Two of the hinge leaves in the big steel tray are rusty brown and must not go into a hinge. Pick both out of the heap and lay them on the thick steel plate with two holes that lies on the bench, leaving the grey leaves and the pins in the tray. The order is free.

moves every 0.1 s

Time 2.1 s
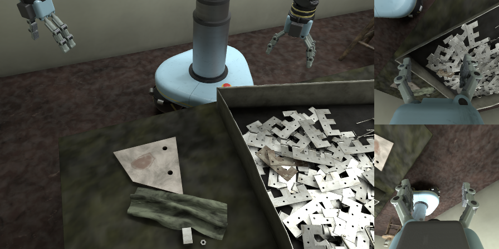C548 R399623443500600500411500546104e433592510 L576640446499600500589501455104e644573486

L500500500500500500495
L500499499500502500500
L499499497500505500484
L498498492500511500500
L497497487500517501475
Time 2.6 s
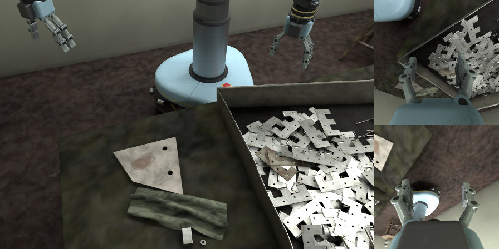C548 R399624443500600500411500546104e433592510 L575639444499600501584501445085e643575486

L496496482499523501500
L495496479499528501470
L495495477499530501500
L495495476499531501481
L494495477499531500500
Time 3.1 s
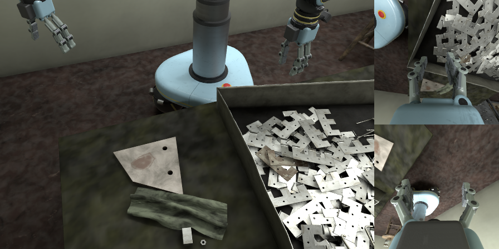C548 R399624443500600500411500546104e434592510 L573637433497600500547502412039e636585484

L494495477498531500488
L494495477498530501500
L495495477499530501500
L495495477498531501500
L495495477498531501500
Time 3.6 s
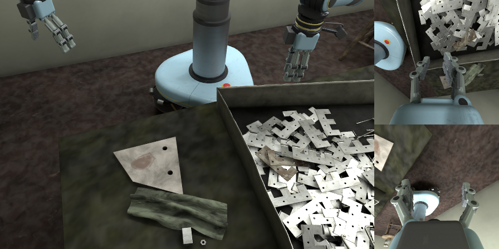C548 R399624443500600500411499546104e434592510 L570635422495600500500500400033e625594479

R500499501 L495495477498531500500
L494495476498531500500
L494495477498531501500
L495495477497531501500
L495495477497531501500
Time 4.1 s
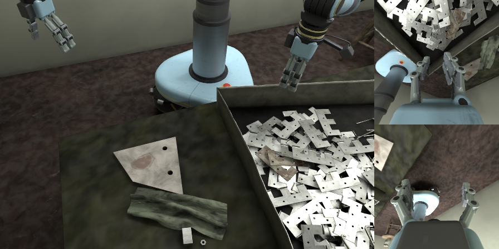C548 R399623443500600500411499546104e433592510 L567632409493600500443496418033e615599472

L495495477497530500500
L494495477497530500500
L495495477497531500500
L495495477497531501500
L494495477497531501500
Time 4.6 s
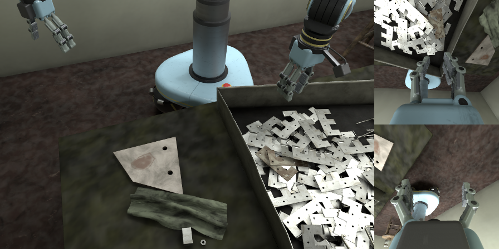C548 R399623443500600500411499546104e433592510 L564630396491600499409492460033e604600465

L495495478497529501500
L495496481497526500500
L497497485497520500500
L498497490498513500500
L499498495499507500500
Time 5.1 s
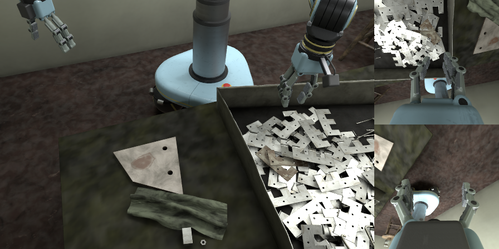C548 R399623443500600500411500546104e433592510 L562628388491600499401491495033e597598459

hold
hold
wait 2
R500500500 L500500500
R500504500e500504500 L500504500e501504500
R500510500e500512499 L500510500e502510500
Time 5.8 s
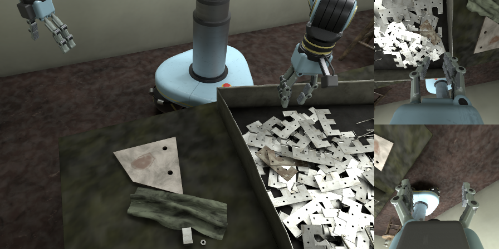C548 R399624443500600500411500546104e433593510 L562629388491600499401491496033e596598458

R501518501e500520499 L501517501e503517499
R501527501501500499500e500525499 L500522501e503521499
R501538502502500499500e500528500 L500527501e502524500
R501540503503500499500e500529500 L500526500e502524499
R501537503503500499500e500529500 L500523500e503523498
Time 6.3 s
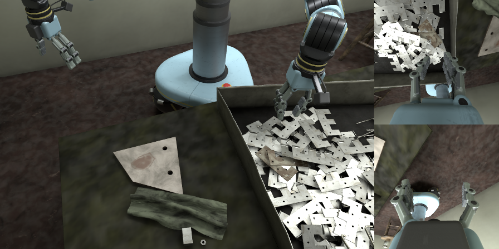C548 R399640443501600503411499546104e434605510 L562641388491600499400491496033e598609458

R502536503502500499500e500529499 L500522500500500500500e503523498
R502537503502500498500e500529500 L500523501e503523498
R502535503502500498500e499528500 L500521500e504522497
R501533503503500499500e499528499 L500520500e504521497
R501535504503500499500e500529499 L501521500e504521497
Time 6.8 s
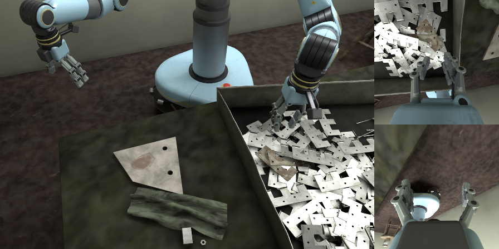C548 R400657445504600507411500546104e433620509 L562652388491600499400491496033e599621457

R502537504503500499500e500530500 L500521501e505522497
R502538505503500499500e500530501 L500521500e505522497
R503538505503500498500e500530501 L500522500e504521497
R503537505503500498500e500529501 L500521500e505521497
R502536505503500499500e500529500 L500520500e505520497
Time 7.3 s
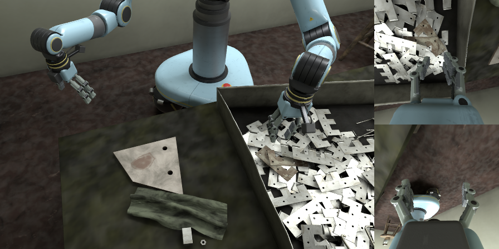C548 R401678447506599513411500546104e433635509 L562664388491600499400491496033e602632456

R503536505503500499500e500529501 L500519500e506520497
R503533505502500498500e500529500 L500517500e507519496
R502524504502500499500e499527500 L500512500e507516495
R500512502e500516499
L500500500499500501500
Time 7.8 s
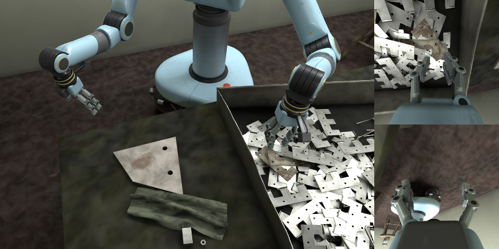C548 R402692449508598517411499546104e433649509 L562672388491600499400491496033e605640454

R500499500 L500498500
L500501501500500500500
hold
hold
L500503501501500500500
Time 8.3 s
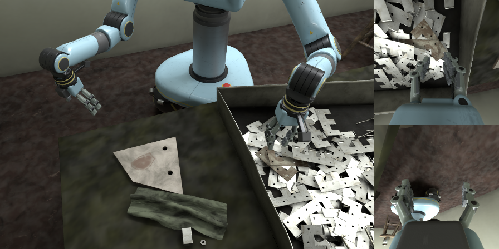C548 R402692449508598517411499546104e434648509 L562671388491600498401490496033e605640454

L500508502503500500500
L500517504506500500500
L500526506509500499500
L500529507509500499500
L499526506506500500500
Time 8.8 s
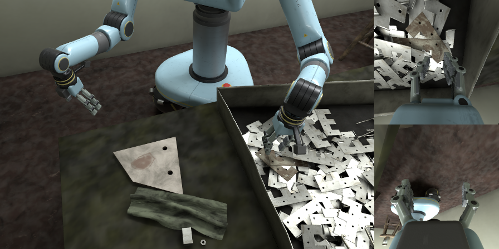C548 R402692449508598517411499546104e434648509 L562681390491599510400492495033e600644455

L499520504
L499515502501500500500
L499509501
L499505501
L500503501
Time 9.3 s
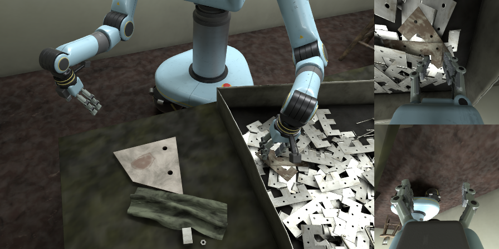C548 R402692449508598517411499546104e434648509 L562688391491599512400492495033e598646456

hold
hold
L500501501500500500478
hold
hold
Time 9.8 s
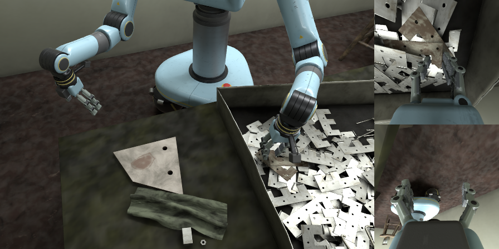C548 R402692449508598517411499546104e433648509 L562688391492599512400492495024e597646456

hold
hold
hold
hold
hold
L498500500500500502500
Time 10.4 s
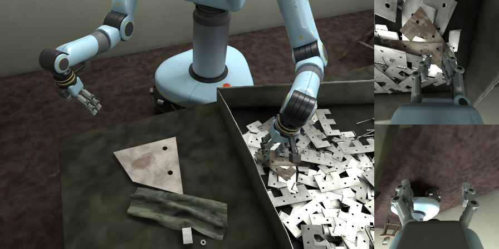C548 R402692449508598517411499546104e433648509 L562688391492599512400492495023e597646456

L495499500500499503500
L490497499500499504500
L487496498500500504500
L485495497500502503500
L484495496499505503500
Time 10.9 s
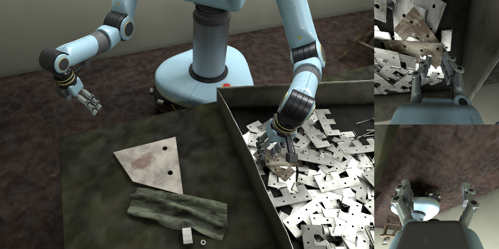C548 R402692449508598517411499546104e433648509 L557686390488599512401488495023e595646455

L485495496498509503500
L489496495498513502500
L494495495498516502500
L499492494497516501500
L502481495494512501500
